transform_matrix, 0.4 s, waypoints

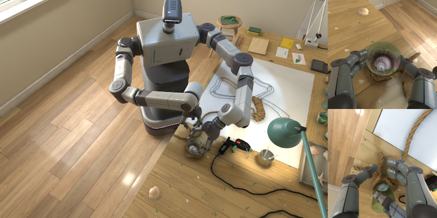R 701 -35 49, 8 -1 -100, 22 97 1, 20, tips 0 -19 146, 12 18 146, -12 18 146. L 819 -62 62, 13 -72 -68, -99 -17 0, 66, tips 0 43 145, 12 -39 146, -12 -40 147. Camera 1262 -301 945, -62 14 -77, 26 96 -4
right matrix: -0.971 0.224 0.080 0.701 0.224 0.975 -0.010 -0.035 -0.080 0.008 -0.997 0.049; gripper: 0.020; thumb: 0.000 -0.019 0.146; index: 0.012 0.018 0.146; middle: -0.012 0.018 0.146
left matrix: 0.118 -0.985 0.125 0.819 -0.670 -0.172 -0.722 -0.062 0.733 0.001 -0.680 0.062; gripper: 0.066; thumb: 0.000 0.043 0.145; index: 0.012 -0.039 0.146; middle: -0.012 -0.040 0.147

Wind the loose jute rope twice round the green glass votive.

right matrix: -0.995 -0.079 0.055 0.702 -0.079 0.997 0.002 -0.053 -0.055 -0.002 -0.998 0.054; gripper: 0.021; thumb: 0.000 -0.019 0.145; index: 0.012 0.018 0.147
left matrix: 0.118 -0.985 0.125 0.819 -0.671 -0.172 -0.722 -0.062 0.732 0.001 -0.681 0.062; gripper: 0.051; thumb: 0.000 0.026 0.143; index: 0.012 -0.026 0.145; middle: -0.012 -0.026 0.145
